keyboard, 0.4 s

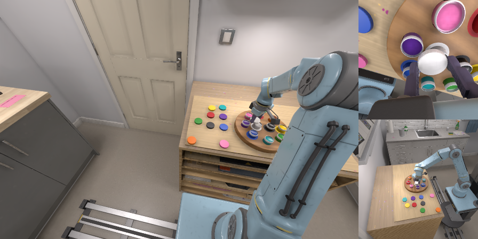R 379 487 454, 1 100 0, 87 0 49, 45. Base. Camera 583, 0 73 69, 100 0 0

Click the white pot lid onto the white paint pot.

> d17 f3 s12 x9
